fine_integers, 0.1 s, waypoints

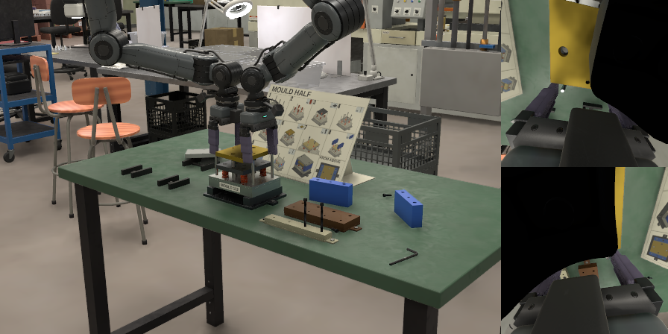R 134 -223 137, -1 -6 -100, 97 -22 1, 94. L 167 -96 139, 1 5 -100, -97 22 0, 94. Base. Camera -1391 -1053 622, 83 47 -29, 49 -87 -2
13399,-22324,13731,24237,19318,-624,9381,16715,-9589,13855,-19302,24213,517,9400,0,0,0

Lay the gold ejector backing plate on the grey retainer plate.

13988,-20611,13937,24558,19442,54,9396,16283,-11300,14083,-19263,24802,0,9397,-2,14,-1
